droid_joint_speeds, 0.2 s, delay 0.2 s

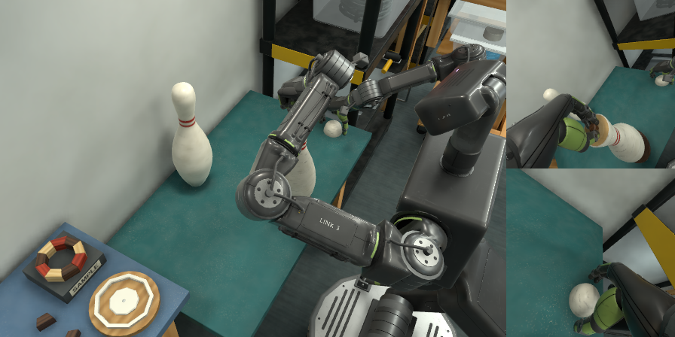R joints 52 88 -75 120 -139 52 -111, 408 -418 26, -1 0 -100, 96 -29 -1, 80, tips 15 -1 124, 24 94 125, 7 94 125, -10 40 66, -22 39 59. L joints 112 17 -67 105 85 -96 64, 390 -38 377, 0 0 -100, -90 44 0, 7, tips 16 -35 124, 25 -56 126, 7 -58 125, -10 -43 56, -22 -42 51. Torso joints 279. Base. Camera 78 777 1128, 32 -59 -74, -88 -47 -1

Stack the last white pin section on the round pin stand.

[0.00, 0.00, 0.00, 0.00, 0.00, 0.00, 0.00, 0.17, 0.000, 0.000, 0.000, 0.000, 0.000, 0.000, 0.000, 0.000, 0.000, 0.000, 0.000, 0.000, 0.000, 0.000, 0.000, 0.00, 0.00, 0.00, 0.00, 0.00, 0.00, 0.00, 0.85, 0.004, 0.025, 0.001, 0.001, -0.030, 0.001, 0.000, -0.026, 0.001, 0.000, 0.000, 0.000, 0.000, 0.000, 0.000, 0.000, 0.000, 0.000, 0.00]
